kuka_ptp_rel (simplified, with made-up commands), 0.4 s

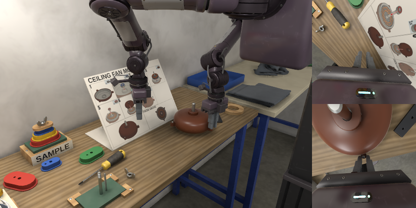R joints 68 22 -117 106 -60 -29 1, 286 -61 50, 0 0 -100, -16 -99 0, 13. L joints 91 41 -123 98 -58 -4 20, 453 208 132, 0 -1 -100, 81 -59 1, 13. Torso joints 924. Base. Camera -215 796 577, 64 -65 -41, -71 -70 1

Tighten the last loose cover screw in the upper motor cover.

R: PTP_REL {A1 4.96, A2 -2.28, A3 -6.21, A4 0.80, A5 4.78, A6 3.10, A7 -28.32}
R: GRIP(0.0)
L: PTP_REL {A1 -0.12, A2 -0.09, A3 -0.03, A4 -0.10, A5 0.10, A6 -0.06, A7 0.00}
SET_torso({t1 1.0})
